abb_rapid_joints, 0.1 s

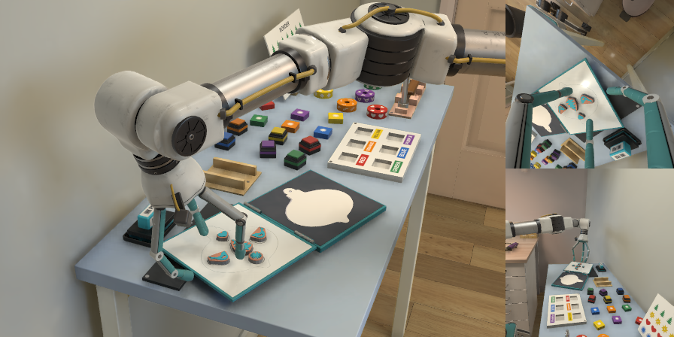R joints 104 -13 -99 50 102 -108 60, 630 91 48, -17 -33 -93, 98 0 -18, 79, tips 0 -46 199, 40 23 199, -40 23 199. Torso joints 252. Base. Camera 334 824 648, 26 -83 -50, -95 -30 0
MoveAbsJ [104.2,-13.2,-99.3,50.0,102.0,-107.7,60.3], vmax, fine, tool0;
g_MoveTo 78.7;
Set_thumb [0.0,-45.9,199.4];
Set_index [39.8,22.5,199.1];
Set_middle [-39.6,22.5,199.4];
Set_torso [252.2];
Set_base [0.0,0.0,0.0];

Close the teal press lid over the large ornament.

MoveAbsJ [103.1,-12.4,-99.7,51.6,101.3,-106.6,61.0], vmax, fine, tool0;
g_MoveTo 78.9;
Set_thumb [0.0,-45.7,199.5];
Set_index [39.5,22.6,199.1];
Set_middle [-39.2,22.4,199.4];
Set_base [-0.1,0.2,0.0];
